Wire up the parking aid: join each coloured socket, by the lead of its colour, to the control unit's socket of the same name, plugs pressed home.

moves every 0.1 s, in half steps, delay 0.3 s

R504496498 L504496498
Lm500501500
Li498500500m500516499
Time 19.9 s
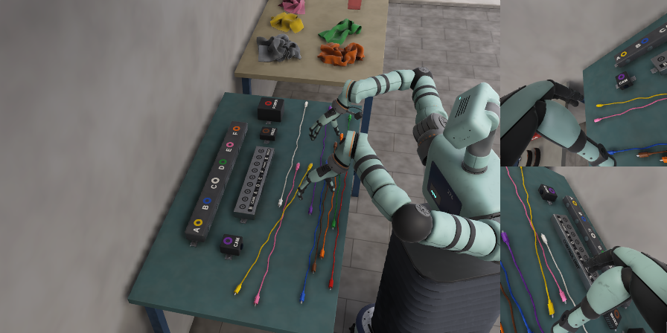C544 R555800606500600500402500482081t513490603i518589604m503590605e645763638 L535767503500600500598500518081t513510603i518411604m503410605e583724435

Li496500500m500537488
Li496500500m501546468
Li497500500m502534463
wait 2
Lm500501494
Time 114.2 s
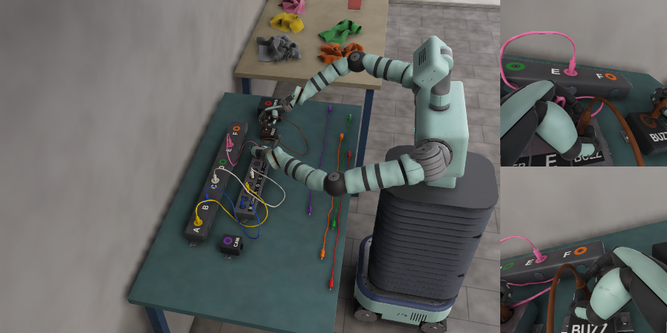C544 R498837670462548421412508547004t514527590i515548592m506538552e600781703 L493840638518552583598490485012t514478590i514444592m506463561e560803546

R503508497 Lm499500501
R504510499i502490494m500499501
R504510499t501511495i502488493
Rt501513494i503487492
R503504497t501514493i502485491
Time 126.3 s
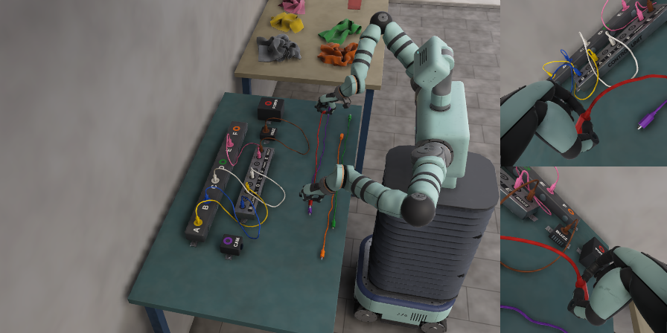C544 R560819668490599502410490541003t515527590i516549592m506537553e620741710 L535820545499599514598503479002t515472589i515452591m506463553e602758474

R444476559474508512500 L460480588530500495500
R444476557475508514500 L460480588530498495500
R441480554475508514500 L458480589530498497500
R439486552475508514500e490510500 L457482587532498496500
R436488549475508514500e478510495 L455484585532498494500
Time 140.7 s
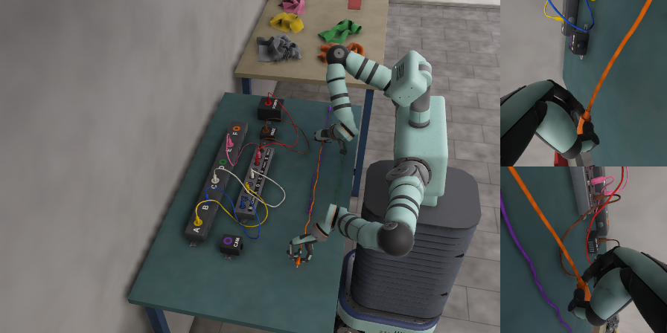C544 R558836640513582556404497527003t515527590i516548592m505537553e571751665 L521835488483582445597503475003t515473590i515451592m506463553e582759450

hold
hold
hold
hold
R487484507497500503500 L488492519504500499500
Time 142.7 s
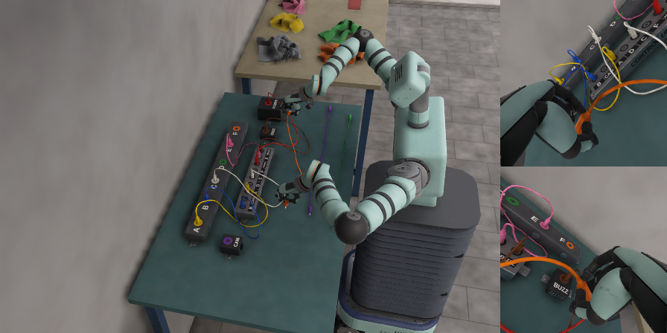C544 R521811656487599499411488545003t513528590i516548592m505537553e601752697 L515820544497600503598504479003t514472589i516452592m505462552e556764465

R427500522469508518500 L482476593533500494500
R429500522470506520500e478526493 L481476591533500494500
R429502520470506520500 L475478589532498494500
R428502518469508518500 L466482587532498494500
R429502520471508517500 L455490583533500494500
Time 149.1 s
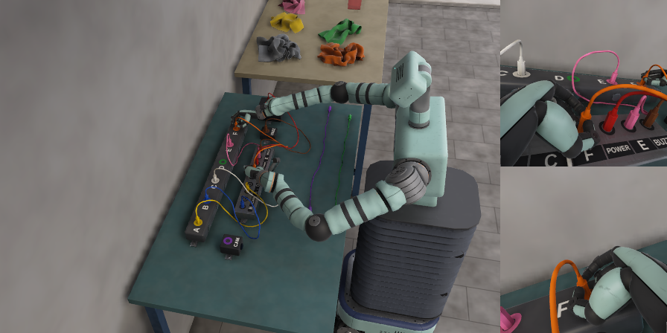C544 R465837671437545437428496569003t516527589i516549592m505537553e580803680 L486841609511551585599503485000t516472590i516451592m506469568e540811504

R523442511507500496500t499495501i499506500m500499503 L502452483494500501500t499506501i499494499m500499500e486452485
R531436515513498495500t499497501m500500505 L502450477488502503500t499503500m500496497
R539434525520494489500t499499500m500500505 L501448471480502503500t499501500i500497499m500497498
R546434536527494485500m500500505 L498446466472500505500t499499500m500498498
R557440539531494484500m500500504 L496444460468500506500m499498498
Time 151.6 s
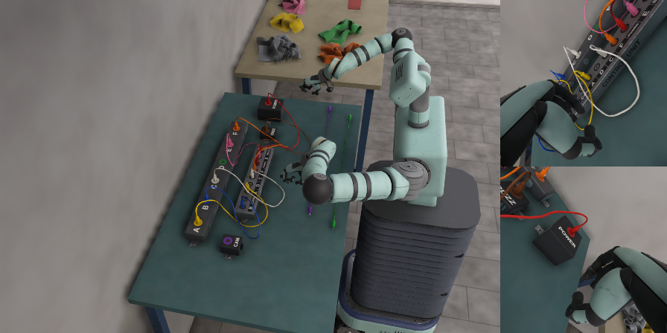C544 R551822706496597524407488534012t514522590i514556592m505537562e643758706 L523825566492598481598504479011t514477590i515444591m505463562e536759500

R559552512525494485500 L541546482468500506500
R543548508522494488500 L530542486474500504500
R528542503516496490500 L520534489482500502500
R518536500509500494500 L514530490
R512526499 L511526493498498500500
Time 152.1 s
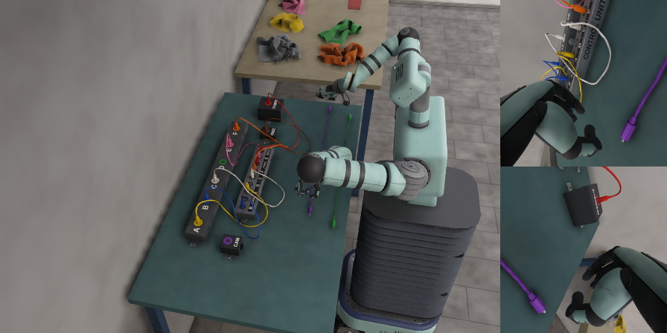C544 R571836712508586550403494525012t514522590i514556592m505537562e649757705 L535837559486587452597503478011t514477590i515444591m505463562e533758521

R506512499 L507514494
L503502497
hold
R501496498
hold
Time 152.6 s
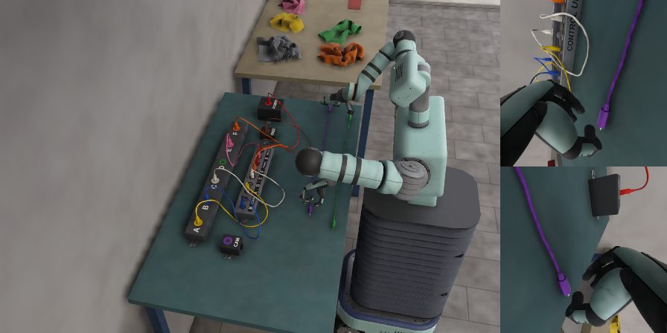C544 R575845713511582556403497524012t514522590i514556592m505537562e646761707 L538845557485582445598503478011t514477590i515444591m505463562e533762530

hold
hold
R501494496 L500498498
hold
R501496496 L501498498
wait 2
R498508500500498500500 L500510500500496500500
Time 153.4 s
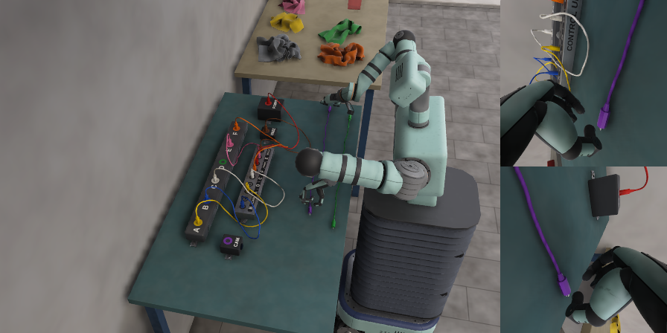C544 R575844713511582556403497524012t514522590i514556592m505537562e646761707 L538845557485582445598503478011t514477590i515444591m505463562e533762530

R496520501500496500500 L500520502500490500500
R498526500500496500500 L500524502500488500500
R500526500500496498500 L500522500500488500500e498526509
R500522500 L500520498
R501516498 L501518498
R501508496 L501510498500500500500
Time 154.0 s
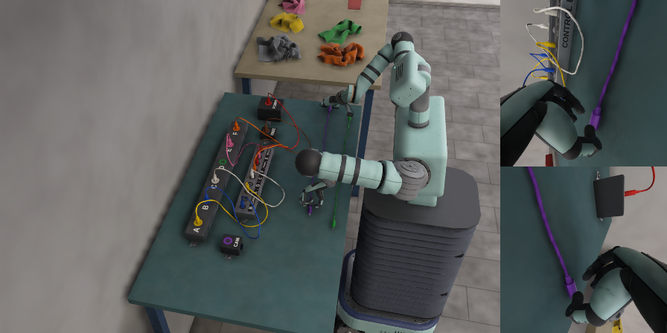C544 R575849713510582556402497522012t514522590i514556592m505537562e644764707 L538849558489582444599503484011t514477590i515444591m505463562e533765533

R501500498
Rt501500501
Lt501501501i500500501
Rt501502501i500497500 Lt501498501i500502501
R501496498t501504500i501495500 L501498498t501496501i500504501
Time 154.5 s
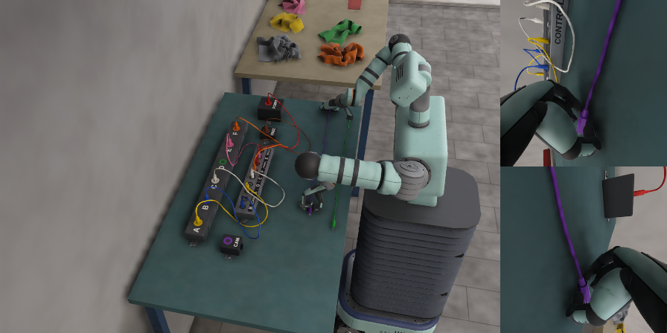C544 R574853713510582556402498521012t514522590i514556591m505537562e642766708 L538853558491582443599503487011t514477590i515443591m505463562e532769534

R501494498 L502494500i500505500
Rt501503500i501495500 Lt501497500i501505500
R502494500t500502500i500495500 L501496496i501505500
R501492498t500502500i500495500 L501496496t500498500i501505500
R501492496t500501499i500498499 L501494498t500500499i500503498
R501486498t501507496i502493495m500500498 L502488500t500493496i501508495m500500498
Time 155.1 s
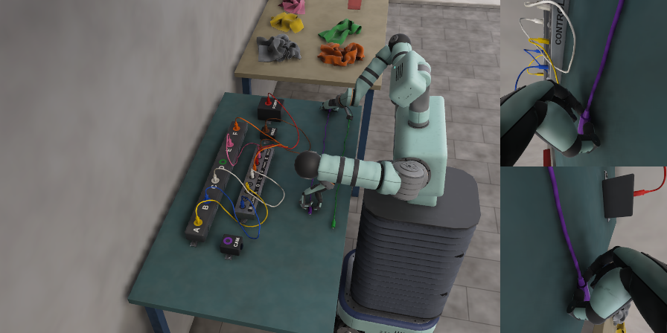C544 R574852713510582556402498521006t514526590i515552591m505537562e642766708 L538852558491582443599502487005t515474591i515448592m505463562e533768534

R501478498t502514492i503488491m500500497 L502478500t502487492i503512491m500500497
R501464496t502514492i503487491 L502464500t502485492i503513492
R500450494t502516492i503485491m500500497 L502452501t502484492i503515491m500500497
R500446494 L503446503e506460490
R502448493m500500497 L502448501m500500497
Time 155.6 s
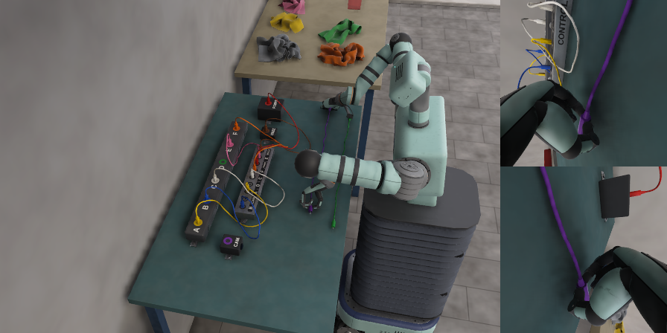C544 R574850713510582556402498521003t515527590i515549591m505537560e643764708 L538850558491582443599502487003t515473590i515451591m505463561e533766533

R500458494 L502460500
R501470496 L500472500
R500484498m500500498 L500484500m500500498
R501492498
R501496498
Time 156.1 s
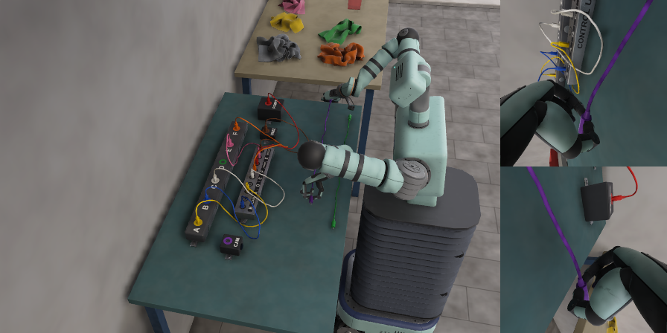C544 R574838712510582556402498521003t515527590i515549591m505537556e649758705 L538837559491582444599502487003t515473590i516451592m505463557e535755531

Rm500501498 Lm500500498
hold
B499505500
Lt502484491m500499499 B495517501
B490531501
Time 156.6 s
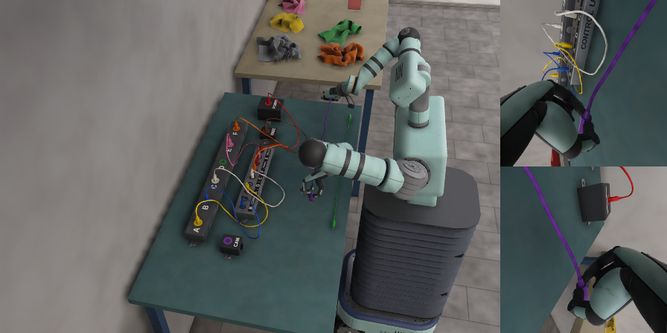C544 R574836712510582556402498521003t515527590i515549591m505537554e650757705 L538836559491582443599502487003t515473590i516451592m505463554e535754531

B486542501
R502486483502500501500 B484547502
B485545502
B488536501
B493522501
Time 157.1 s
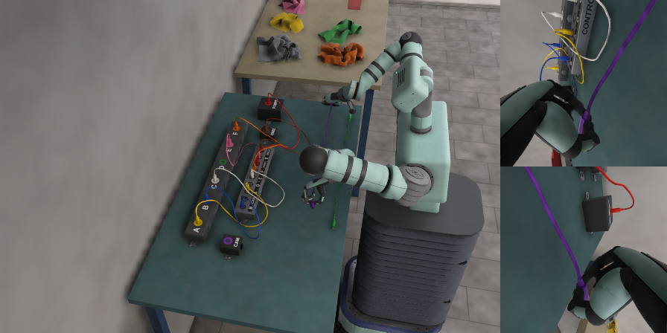C544 R575836700510582556402498521004t515527590i515549591m505538553e650757692 L539836547491582443599502488003t515473590i516451592m505462553e536753518

hold
hold
hold
hold
hold
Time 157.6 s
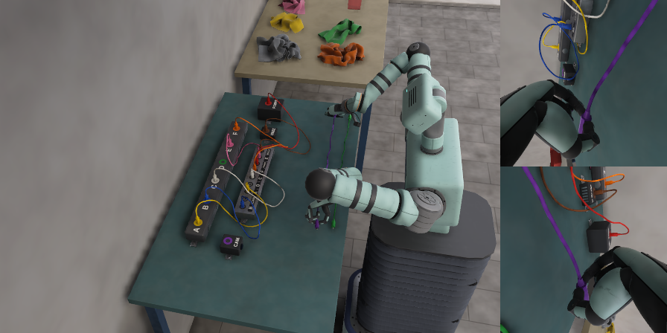C544 R575835680510582557402497520004t515527590i515549591m505538553e651757675 L540836528491582444599502488003t515473590i516451592m505462553e538754501

R503492489
hold
hold
hold
hold
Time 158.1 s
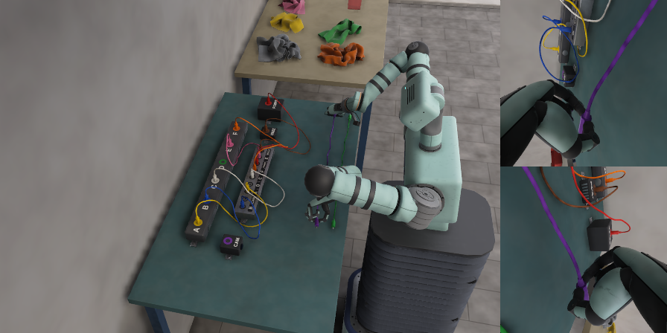C544 R575835682510582557402497520004t515527590i515549591m505538553e651757676 L540836529491582443599502488003t515473590i516451592m505462553e538754501

hold
R489490478496500501500 L495488489504500501500
R472484461492500502500 L488476482510500500500
R461480448486500503500 L480468476516498498500
R454476435481502507500 L471464474520498499500
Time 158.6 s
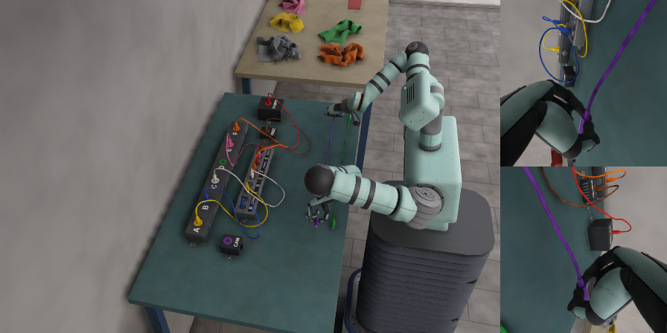C544 R575836682510582557402498520004t515527590i515549591m505538553e651757676 L540836530491582443599502488003t515473590i516451592m505462553e538754501

R449474426479502507500 L463462474524498498500
R448472422477500506500 L457464475526498498500
R451472417475500506500 L452466479529498499500
R455472416475502508500 L448470480529498499500
R459474415475502508500 L446472482527500500500
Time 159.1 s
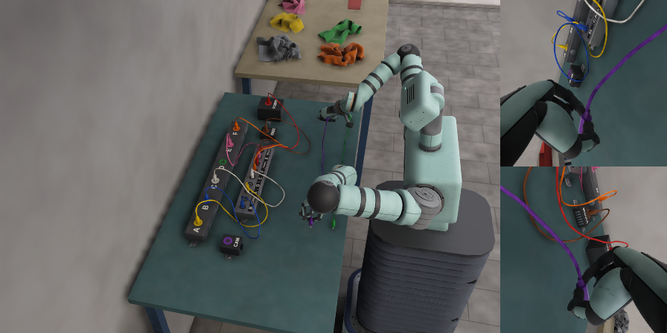C544 R564832667507589544402497522004t515527590i515549591m505538553e642761678 L533828525493590457599503490003t515473590i516451592m505462553e538751480

R461474413473500507500 L445474484527500500500
R462474412473500507500e438508492 L445474486529498499500
R466476409471500509500e440506490 L447474486529498499500
R462476412471500509500 L447474486529498499500
R457478416473502507500 L445474486529498499500
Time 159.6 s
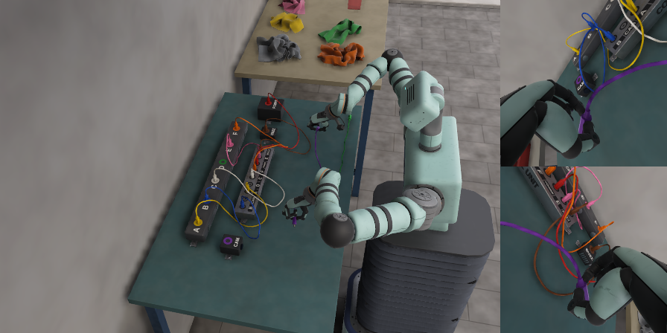C544 R552826646502597524403496523004t515527590i515549592m505538553e627766678 L520821521495598479600503492003t515473590i516451592m505462553e546756455

R450478420473502507500 L445476486529498501500
R444478423473500508500 L444478489529498501500
R441478426475500508500 L444480491527498500500
R441480426473502508500 L444482491527498500500
R441480426473502508500 L443486493529498499500
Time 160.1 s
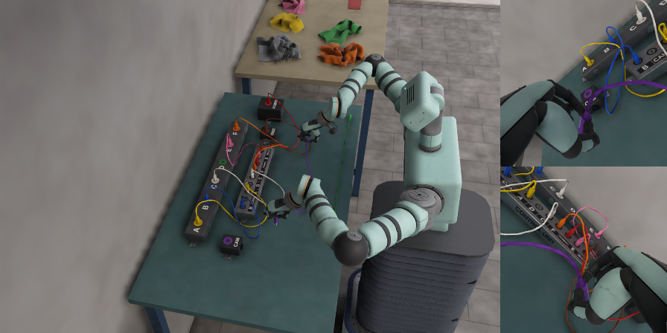C544 R539819619495600495403497526004t515527590i515549592m505538553e609769674 L503814518496600509600504495003t515473590i516451592m505462553e553759443

R441478428475500508500 L444490497529498499500
R441480428475500508500 L442492499529498499500
R440480428473502508500 L442494499529498499500
R435482433473502508500 L443498501529498499500
R428488439473502508500 L443502503527498500500
